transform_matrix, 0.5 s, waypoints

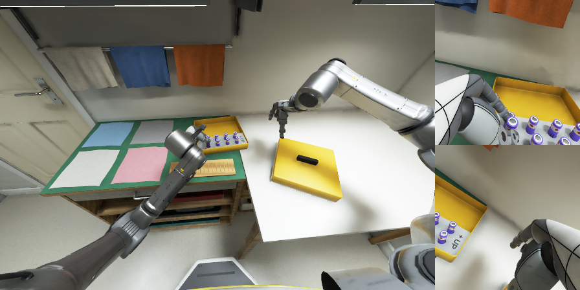R 612 -285 177, 0 0 -100, 100 0 0, 74, tips 9 -10 133, 17 112 134, 7 47 80, -11 44 71. L 646 12 93, 32 -61 -73, -89 -46 -1, 4, tips 16 -36 134, 17 -65 135, 7 -49 68, -11 -46 60. Base. Head -4 45. Camera 136 -7 564, 70 -4 -71, -6 -100 0
right matrix: -0.001 1.000 -0.002 0.612 1.000 0.001 0.001 -0.285 0.001 -0.002 -1.000 0.177; gripper: 0.074; thumb: 0.009 -0.010 0.133; index: 0.017 0.112 0.134; middle: 0.007 0.047 0.080; ring: -0.011 0.044 0.071
left matrix: 0.331 -0.888 0.319 0.646 -0.649 -0.460 -0.606 0.012 0.685 -0.006 -0.729 0.093; gripper: 0.004; thumb: 0.016 -0.036 0.134; index: 0.017 -0.065 0.135; middle: 0.007 -0.049 0.068; ring: -0.011 -0.046 0.060
base: 0.000 0.000 0.000
head: -0.064 0.790

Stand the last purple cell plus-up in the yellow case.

right matrix: -0.001 1.000 -0.003 0.612 1.000 0.001 0.001 -0.285 0.001 -0.003 -1.000 0.177; middle: 0.006 0.047 0.081; ring: -0.011 0.043 0.072
left matrix: 0.331 -0.888 0.320 0.646 -0.649 -0.460 -0.606 0.012 0.685 -0.007 -0.728 0.090; gripper: 0.000; thumb: 0.017 -0.050 0.130; index: 0.020 -0.051 0.130
